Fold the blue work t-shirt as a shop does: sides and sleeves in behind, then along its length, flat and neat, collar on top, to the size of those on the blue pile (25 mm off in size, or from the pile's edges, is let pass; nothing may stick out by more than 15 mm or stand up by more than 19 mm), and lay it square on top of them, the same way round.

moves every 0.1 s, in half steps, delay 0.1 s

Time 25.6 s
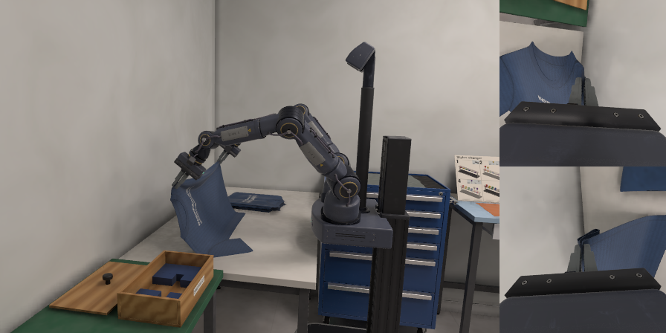C510 R459582759440579512578561485005e569514739 L428582603440579512422439515004e537517573

R486438504505500519500 L485436503503500518500
R486438504503500518500 L485438503502500520500
R486436504503500518500 L486436504504500521500
R486436504504500521500 L487438502505500519500
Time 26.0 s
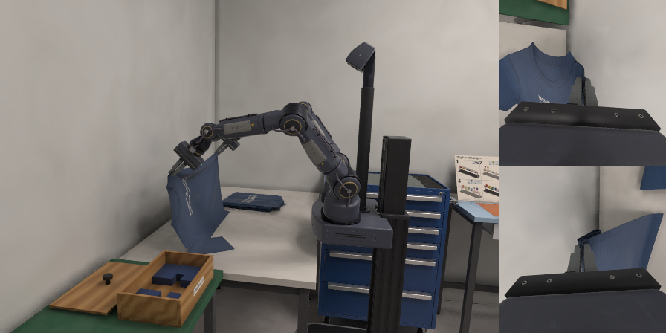C510 R456570759430571514569571487005e572511738 L425569604431571514431429514004e540514573

R486436501504500521500 L487436502505500519500
R486438501503500518500 L486436501502500520500
R486436504503500518500 L485436503502500520500
R486434504504500521500 L486436504504498521500
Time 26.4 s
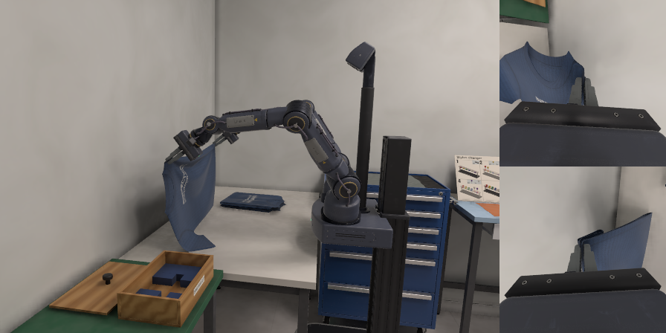C510 R452557760422561515559580488005e575509737 L422557604422561516441420512004e543512573

R486436504504500521500 L486436504505500519500
R487436502505500519500 L487436502505500519500
R487436502503500518500 L487438499503500518500
R487436502502500520500 L487438502503500518500
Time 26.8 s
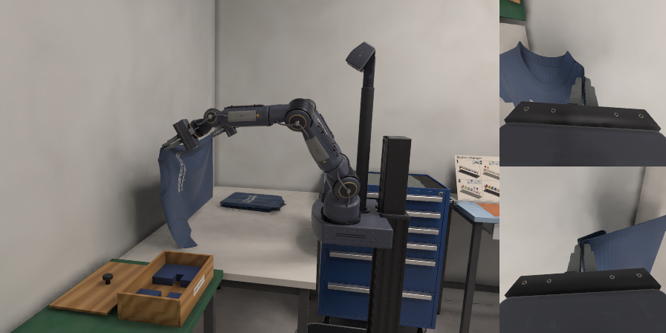C510 R449544760414549517548587491005e577508737 L418544605415549517452413509004e544510573

R488442505503500518500 L489440503503500518500
R491446504504500516500 L492446502503500518500
R493454500503500515500 L493452500503500515500
R495460501502502513500 L493460500502500513500
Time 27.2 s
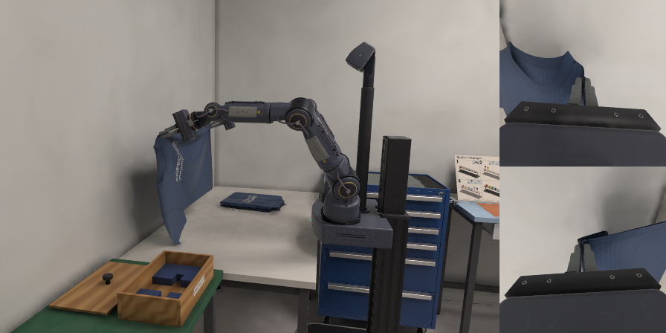C510 R446532761409538517538592493004e577508737 L416532606409538518463408507004e545510574

R495468501501502510500 L495468501501500510500
R497476501502500508500 L497476501502498508500
R500486500 L500484500
hold
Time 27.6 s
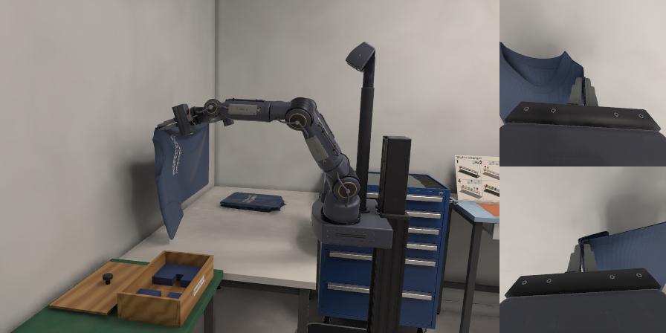C510 R444526761407531518531595494004e577507736 L414526606407532518469405506004e545509575

hold
hold
hold
hold
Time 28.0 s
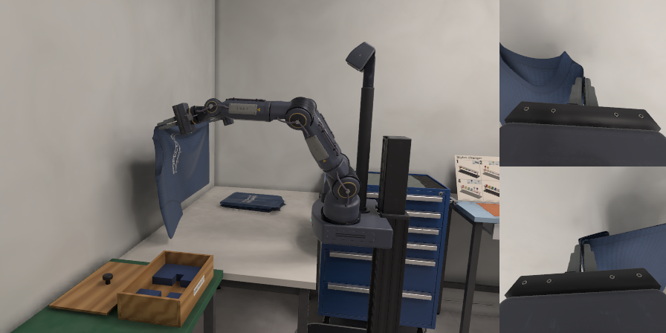C510 R444525761407531518530595494004e577507736 L414525606407531518470405506004e545509575

hold
hold
hold
hold
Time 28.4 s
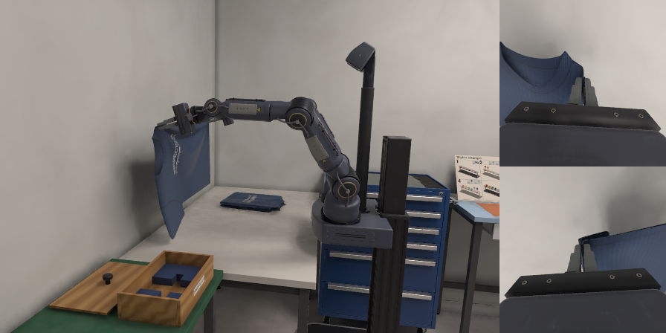C510 R444525761407531518530595494004e577507736 L414525606407531518470405506004e545509575

hold
hold
hold
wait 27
R506502501500500500500 L505504499500500500500
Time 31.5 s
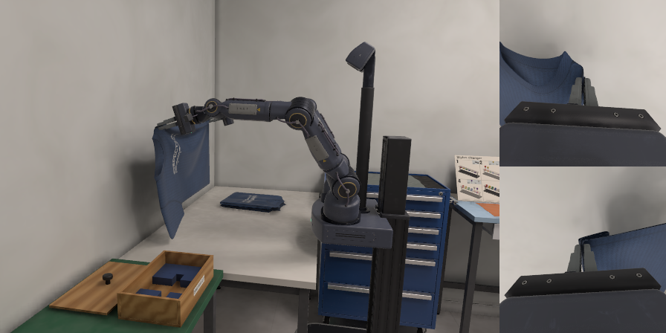C510 R444525761407531518530595494004e577507736 L414525606407531518470405506004e545509575

R510510499 L508510498
R513516498499500497500 L512516495499500497500
R515522497 L515520495
R518524497499500497500 L519524495499500497500
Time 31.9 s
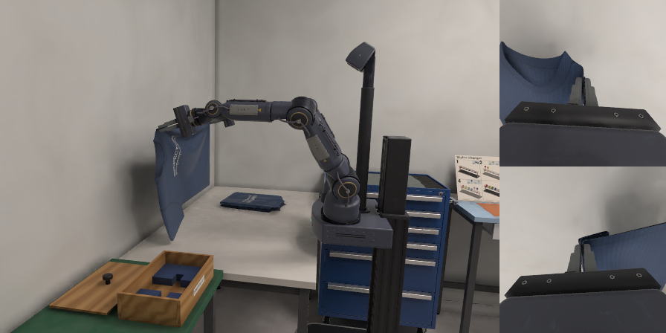C510 R446528761407532518532595494004e578507736 L415528606407532518468405506004e546509574

R521526496500500496500 L521526496499500495500
R526528494499500495500 L526528494499500495500
R532530493500500493500 L532530493500500493500
R539530493498500492500 L539532493498500492500
